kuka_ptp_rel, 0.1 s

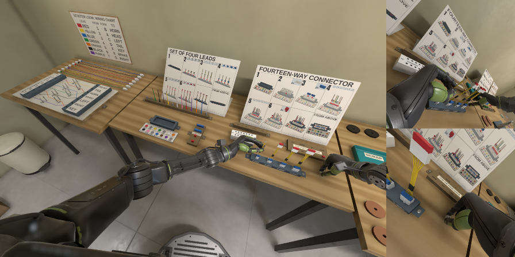R joints 81 80 -120 88 63 -17 40, 445 -508 818, 0 5 -100, 99 -13 0, 0, tips 15 37 126, 16 57 127, 6 43 75, -10 40 66, -21 39 60. L joints 44 -1 -80 51 26 20 107, 493 -238 884, -18 -98 -4, -98 18 -2, 0, tips 15 -40 124, 24 -54 125, 6 -52 124, -10 -43 58, -21 -41 52. Torso joints 459. Base. Head 6 49. Camera 100 5 1426, 66 7 -75, 10 -99 0

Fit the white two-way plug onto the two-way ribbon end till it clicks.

R: PTP_REL {A1 0.03, A2 0.00, A3 -0.01, A4 -0.03, A5 0.13, A6 0.01, A7 -0.13}
R: SET_thumb({thumb_x 0.0, thumb_y 1.6, thumb_z -0.8})
R: SET_index({index_x 0.1, index_y -1.2, index_z -0.8})
R: SET_middle({middle_x 0.0, middle_y 0.0, middle_z -1.0})
R: SET_ring({ring_x 0.0, ring_y 0.0, ring_z -1.5})
R: SET_little({little_x 0.5, little_y 0.0, little_z -1.0})
